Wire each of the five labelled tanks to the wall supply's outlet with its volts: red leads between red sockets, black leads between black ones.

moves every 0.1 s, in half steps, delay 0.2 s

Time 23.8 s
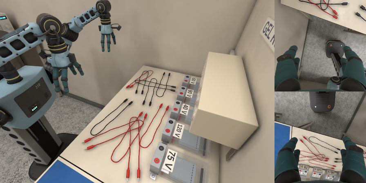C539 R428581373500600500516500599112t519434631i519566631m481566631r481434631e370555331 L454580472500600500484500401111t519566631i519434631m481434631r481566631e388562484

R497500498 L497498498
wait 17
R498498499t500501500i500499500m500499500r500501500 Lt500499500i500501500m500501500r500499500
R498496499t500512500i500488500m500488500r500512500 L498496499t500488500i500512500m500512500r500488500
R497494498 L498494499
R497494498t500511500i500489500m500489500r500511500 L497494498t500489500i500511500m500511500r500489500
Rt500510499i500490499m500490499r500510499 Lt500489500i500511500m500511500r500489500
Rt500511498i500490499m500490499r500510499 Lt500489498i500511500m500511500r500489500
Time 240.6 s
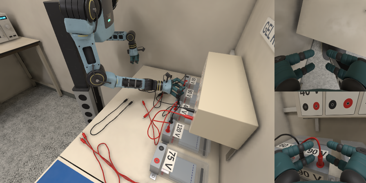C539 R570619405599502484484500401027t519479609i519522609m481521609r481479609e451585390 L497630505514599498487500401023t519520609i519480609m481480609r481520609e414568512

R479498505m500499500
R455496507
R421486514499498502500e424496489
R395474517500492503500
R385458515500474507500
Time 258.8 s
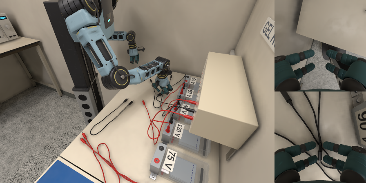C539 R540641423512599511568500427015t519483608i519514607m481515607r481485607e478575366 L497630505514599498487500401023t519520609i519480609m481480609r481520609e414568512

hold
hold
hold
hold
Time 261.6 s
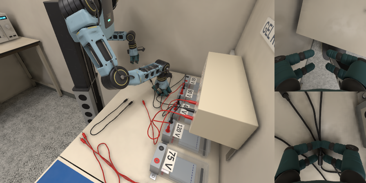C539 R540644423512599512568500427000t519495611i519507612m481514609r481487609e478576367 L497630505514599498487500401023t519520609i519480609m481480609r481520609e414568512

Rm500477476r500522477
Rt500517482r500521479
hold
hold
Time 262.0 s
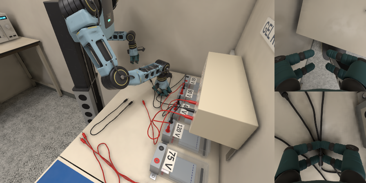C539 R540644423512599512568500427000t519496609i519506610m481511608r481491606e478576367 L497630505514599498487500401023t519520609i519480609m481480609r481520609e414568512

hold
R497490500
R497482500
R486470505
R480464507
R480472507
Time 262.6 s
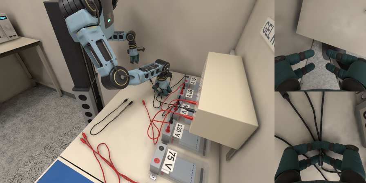C539 R540643423512599512568500427000t519496609i519506610m481511608r481491606e478576366 L497630505514599498487500401023t519520609i519480609m481480609r481520609e414568512

R488484506
hold
hold
hold
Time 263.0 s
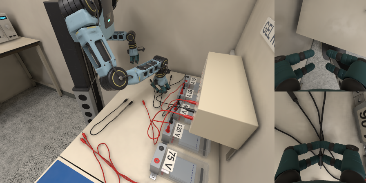C539 R538638424513599512568500427000t519496609i519506610m481511608r481491606e476576365 L497630505514599498487500401023t519520609i519480609m481480609r481520609e414568512

R480476507
R459454519
R421442536
R392444552e465510494
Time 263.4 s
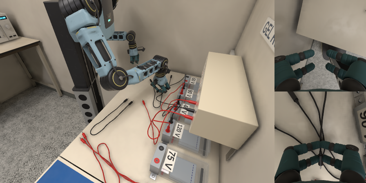C539 R538638424512599511568500427000t519496609i519506610m481511608r481491606e476576365 L497630505514599498487500401023t519520609i519480609m481480609r481520609e414568512

R371450564499496502500e463514503
R371450564496488502500
R408438534492470501500
R454424498486450502500
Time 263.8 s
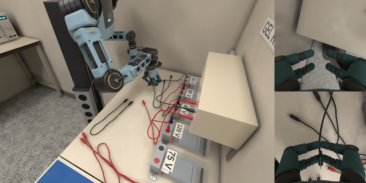C539 R522628432513598512568500427000t519496609i519506610m481511608r481491606e471577363 L497630505514599498487500401023t519520609i519480609m481480609r481520609e414568512

R497424460482434504500
R519434437479426505500
R528446424480420507500
R530452418481418509500
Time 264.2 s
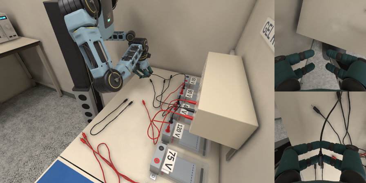C539 R510617434510599508584495446000t519496609i519506610m481511608r481491606e472576362 L497630505514599498487500401023t519520609i519480609m481480609r481520609e414568512

R527456416483418510500
R524460413485418511500
R523462411489420512500
R527464406491420513500
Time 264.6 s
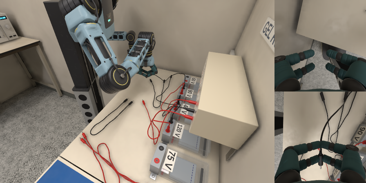C539 R515609422505600501599495484000t519496609i519506610m481511608r481491606e480568353 L497630505514599498487500401023t519520609i519480609m481480609r481520609e414568512

R531464401492422514500
R533466398492424514500
R537468393495426514500
R542472389497428515500
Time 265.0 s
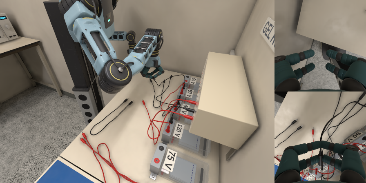C539 R520602405499600495593503538000t519496609i519506610m481511608r481491606e482558343 L497630505514599498487500401023t519520609i519480609m481480609r481520609e414568512

R550478385499432514500
R559484382499436514500
R571494386500446510500
R580500395501458508500
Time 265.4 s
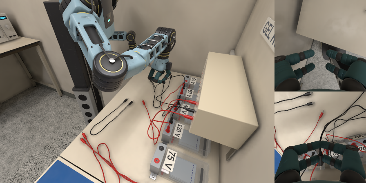C539 R527597386494599491568511573000t519496609i519506610m481511608r481491606e480548334 L497630504514599498487500401023t519520609i519480609m481480609r481520609e414568512

R577508415499474504500
R567510440
R544508468
R521504488
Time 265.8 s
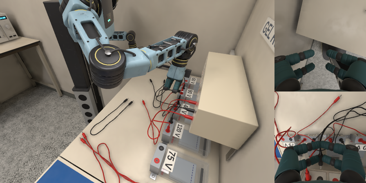C539 R540597367490599490545513588000t519496609i519506610m481511608r481491606e481543332 L497630504514599498487500401023t519520609i519480609m481480609r481520609e414568512

hold
hold
hold
hold
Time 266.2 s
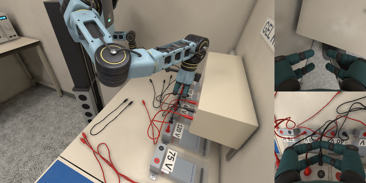C539 R546598363490599489544514589000t519496609i519506610m481511608r481491606e484543333 L497630504514599498487500401023t519520609i519480609m481480609r481520609e413568512

hold
hold
R498498503
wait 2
R507498498
R516498495
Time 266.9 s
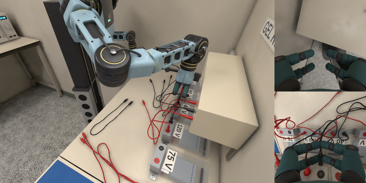C539 R546598363490599489544514589000t519496609i519506610m481511608r481491606e484543334 L497630504514599498487500401023t519520609i519480609m481480609r481520609e414568512

R523500489
R524500491
R520498490
R515498493
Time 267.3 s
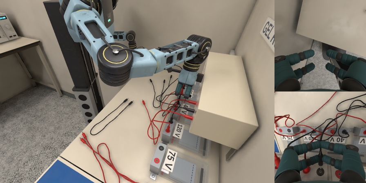C539 R548598362490599489544514589000t519496609i519506610m481511608r481491606e485544335 L497630504514599498487500401023t519520609i519480609m481480609r481520609e414568512

hold
R503498500
hold
hold
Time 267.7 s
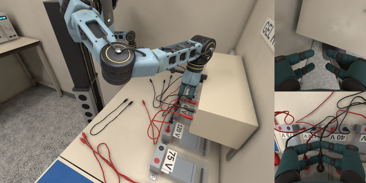C539 R551598360490599489544514589000t519496609i519506610m481511608r481491606e487544336 L497630504514599498487500401023t519520609i519480609m481480609r481520609e414568512

R506498499
R508498496
hold
hold
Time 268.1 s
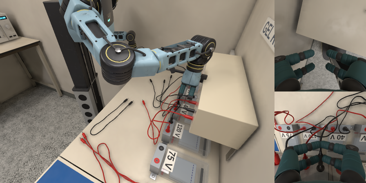C539 R552598360490599489544514589000t519496609i519506610m481511608r481491606e487544336 L497630504514599498487500401023t519520609i519480609m481480609r481520609e414568512

R507500498
hold
hold
hold
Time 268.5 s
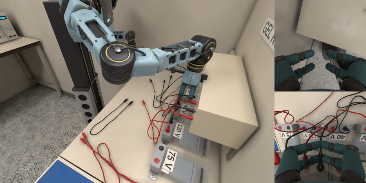C539 R552598360491599489544514589000t519496609i519506610m481511608r481491606e487544336 L496630505514599498487500401023t519520609i519480609m481480609r481520609e414568512

R512498494
R519496491
R523496489
R523498489
R523500489
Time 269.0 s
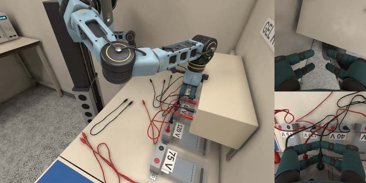C539 R552598360491599489544514589000t519496609i519506610m481511608r481491606e488543336 L496630505514599498487500401023t519520609i519480609m481480609r481520609e414568512

hold
hold
hold
hold
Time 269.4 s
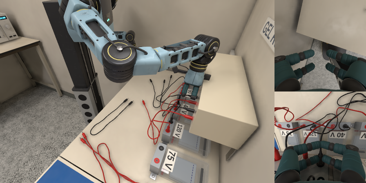C539 R554597359491599489544514589000t519496609i519506610m481511608r481491606e489543337 L496630505514599498487500401023t519520609i519480609m481480609r481520609e414568512

R505500496t500515484i500478474m500480480r500518482
R500498500t500504492i500489487m500489490r500509492
R499498502t500490498i500507496m500503499r500495500
Rt500485500i500514499m500509501r500489502
Rt500484502i500517501m500510502r500489503
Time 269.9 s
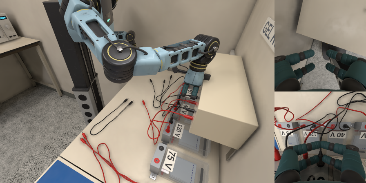C539 R554597359491599489544514589000t519495608i519506609m481511608r481490607e489543337 L497630505514599498487500401023t519520609i519480609m481480609r481520609e414568512

Rt500491502i500511502m500509502r500490503
Rm500504501r500496501
Rm500501500r500499500
Rm500499500r500501500
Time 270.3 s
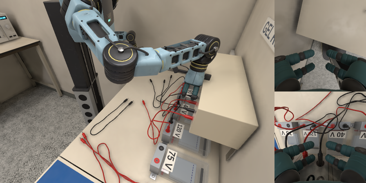C539 R554597359491599489544514589024t519480609i519520609m481520609r481479609e488543337 L497630504514599498487500401023t519520609i519480609m481480609r481520609e414568512

R493488502e499490494
R488466506
R467450515500494500500
R437442528500484500500
R406456543499466502500
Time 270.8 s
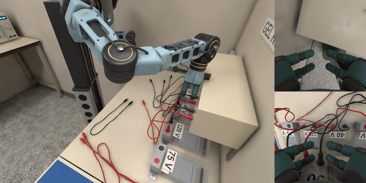C539 R553595360490599489544514589024t519480609i519520609m481520609r481480609e488542336 L497630504514599498487500401023t519520609i519480609m481480609r481520609e414568512

R389480550499448502500
R387506553499434504500
R395524552500424507500
R405534552500420507500
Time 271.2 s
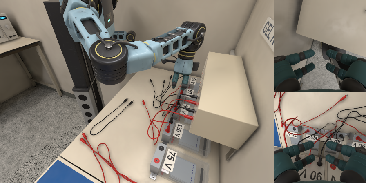C539 R541588365493599487529515595024t519480609i519520609m481520609r481480609e481539330 L497630504514599498487500401023t519520609i519480609m481480609r481520609e413568512

R416538550501418508500
R422542549501416508500
R427542548503416510500
R433542547503416510500
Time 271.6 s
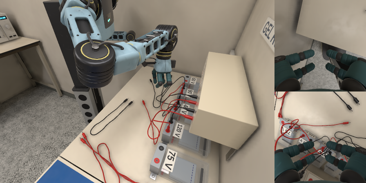C539 R524593374497599483483516597024t519480609i519520609m481520609r481480609e474539327 L497630504514599498487500401023t519520609i519480609m481480609r481520609e414568512

R436544547505416511500
R439546549506416509500
R441548551508416509500
R441550553508416509500
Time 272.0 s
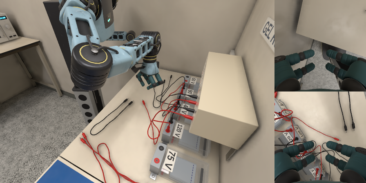C539 R513600381500599484438513577024t519480609i519520609m481520609r481480609e471541326 L497630504514599498487500401023t519520609i519480609m481480609r481520609e414568512

R441552553508416509500
R440558558511418508500
R439564562511422508500
R453576557512426507500
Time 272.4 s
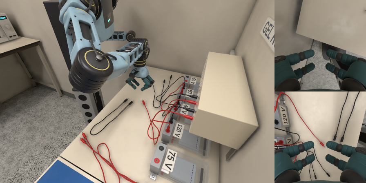C539 R502609390502599489407506537024t519480609i519520609m481520609r481480609e470544328 L497630504514599498487500401023t519520609i519480609m481480609r481520609e414568512

R472590549512430507500
R513596522512444504500e517522520
R558592488508464503500
R590578462504482501500
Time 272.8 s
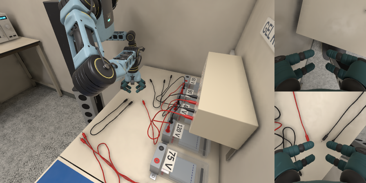C539 R494622400501600496400500493024t519480609i519520609m481520609r481480609e471551331 L497630504514599498487500401023t519520609i519480609m481480609r481520609e414568512

R595562455
R574542463
hold
R514506491
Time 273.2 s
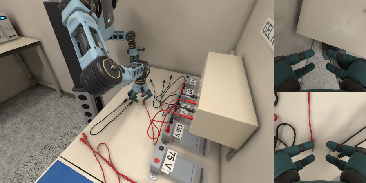C539 R506637397499600499403499476024t519480609i519520609m481520609r481480609e475552334 L497630504514599498487500401023t519520609i519480609m481480609r481520609e414568512

hold
hold
hold
hold
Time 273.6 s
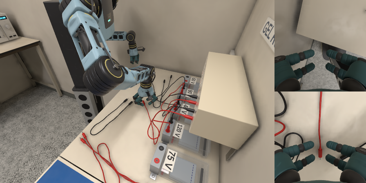C539 R511639394499600500403499476024t519480609i519520609m481520609r481480609e476552335 L497630504514599498487500401023t519520609i519480609m481480609r481520609e414568512

R500508503500502500500
R501518506501502498500
R501530506
R499534504
R499530502
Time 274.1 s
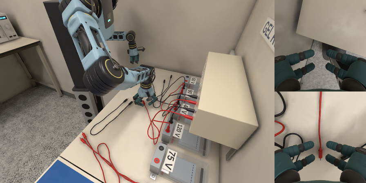C539 R511641394500600500403500477024t519480609i519520609m481520609r481480609e476553335 L497630504514599498487500401023t519520609i519480609m481480609r481520609e414568512

R499524502
hold
hold
hold
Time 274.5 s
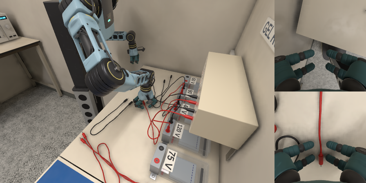C539 R511646395500600500403500477024t519480609i519520609m481520609r481480609e476555337 L497630504514599498487500401023t519520609i519480609m481480609r481520609e414568512

R497506500t500505500i500495500m500495500r500505500
R497508500
hold
Rt500504501i500496501m500496501r500504501
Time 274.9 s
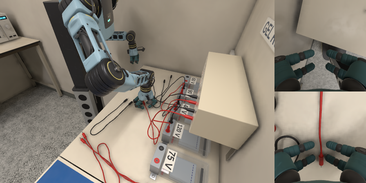C539 R511646395500600500403501477020t519482609i519519608m481518608r481482609e476555337 L497630505514599498487500401023t519520609i519480609m481480609r481520609e414568512

Rt500504501i500496501m500496501r500504501
Rt500504501i500496501m500496501r500504501
Rt500504501i500496501m500496501r500504501
Rt500504501i500496501m500501501r500499501
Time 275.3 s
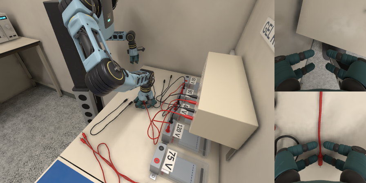C539 R511646395501600500403501477009t519488608i519513608m481513608r481487608e476556337 L497630505514599498487500401023t519520609i519480609m481480609r481520609e414568512

Rt500504501i500496501m500502501
R498508499t500504501i500496501
Rt500504501i500496501
Rt500501501i500500501m500500501
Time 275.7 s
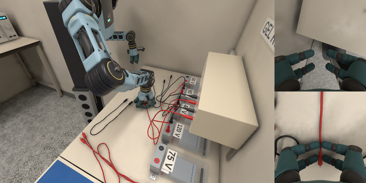C539 R511646395500600500403501477000t519493609i519509608m481512608r481487608e476555337 L497630505514599498487500401023t519520609i519480609m481480609r481520609e414568512

R498508499t500506495i500490493m500489493r500511493
Rt500512488i500481482m500480483r500520483
Rt500516483i500477474m500476475r500524475
Rt500515485i500479477m500478477r500522477
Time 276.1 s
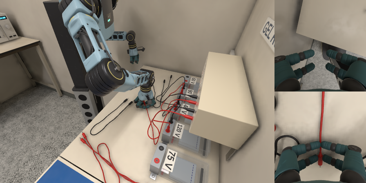C539 R511646395501600500403501477000t519494608i519508608m481511608r481489608e477556337 L497630505514599498487500401023t519520609i519480609m481480609r481520609e414568512

Rt500514487i500480479m500479479
R496500499r500521479
R482478507
R463452517
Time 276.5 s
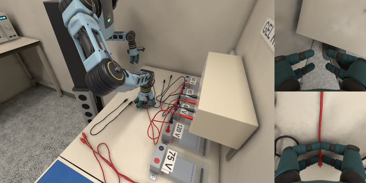C539 R511647395500600500403500477000t519496606i519505606m481510606r481490606e476556337 L497630505514599498487500401023t519520609i519480609m481480609r481520609e414568512

R427434536
R400428548500504500500
R400414548497520498500
R425400534496538495500
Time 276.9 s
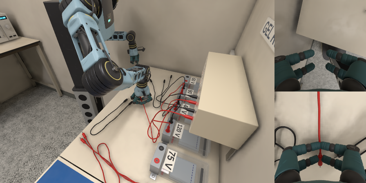C539 R504639398501600500403501477000t519496606i519505606m481510606r481490607e475554335 L497630504513599498487500401023t519520609i519480609m481480609r481520609e414568512

R478396516494558491500
R523406502495570489500
R554422497495580489500
R566434499498586489500
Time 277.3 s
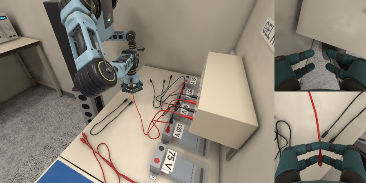C539 R493623404504600498400504500000t519496606i519505606m481510606r481490607e471553333 L497630505514599498487500401023t519520609i519480609m481480609r481520609e414568512

R566444504500588490500
R566452509501588488500
R565458516503588490500
R569462518504588491500
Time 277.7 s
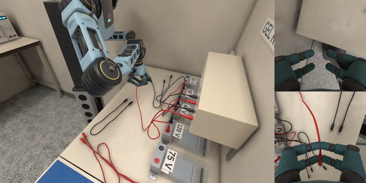C539 R504612403508599494413510548000t519496606i519505606m481510606r481490607e474553334 L497630504514599498487500401023t519520609i519480609m481480609r481520609e414568512

R572464523508588493500
R578466525509586494500
R583468529511584495500
R589468531510584497500e551508552
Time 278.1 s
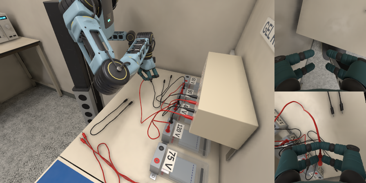C539 R517605407509599492450511586000t519496606i519505606m481510606r481490607e480558341 L497630505514599498487500401023t519520609i519480609m481480609r481520609e414568512

R596468531510582500500e562492551
R605466530512578501500e572472548
R616470528510574503500e571470552
R625474525510570503500
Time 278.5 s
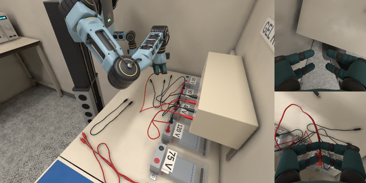C539 R533600412506600494497506600000t519496606i519505606m481510606r481490607e489560350 L497630505514599498487500401023t519520609i519480609m481480609r481520609e414568512

R634486517509560504500
R633496508508546503500
R616506494504528501500
R592510483
